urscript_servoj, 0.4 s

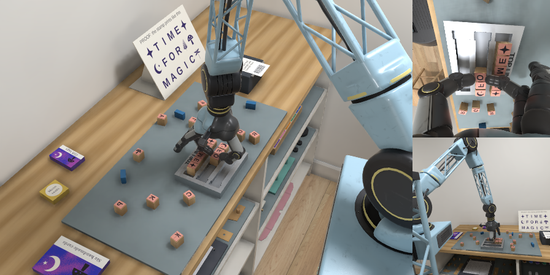R joints 29 45 -6 123 23 9 -47, 506 -305 55, 5 -4 -100, 99 -14 5, 18, tips 0 -24 158, 30 106 170, 0 18 160, -30 106 171. Torso joints 662. Base. Camera 199 599 996, 26 -69 -67, -94 -35 0
servoj([0.5070, 0.7903, -0.1006, 2.1450, 0.3931, 0.1559, -0.8188])
rq_move(224)
set_thumb([0.000, -0.024, 0.158])
set_index([0.030, 0.106, 0.170])
set_middle([0.000, 0.018, 0.160])
set_ring([-0.030, 0.106, 0.171])
set_torso([0.662])
set_base([0.000, 0.000, 0.0000])

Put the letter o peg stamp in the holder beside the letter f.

servoj([0.4717, 0.8106, -0.1439, 2.1099, 0.3861, 0.2096, -0.8031])
rq_move(249)
set_thumb([0.000, -0.022, 0.157])
set_index([0.030, 0.106, 0.171])
set_middle([0.000, 0.014, 0.158])
set_base([0.000, 0.000, -0.0001])
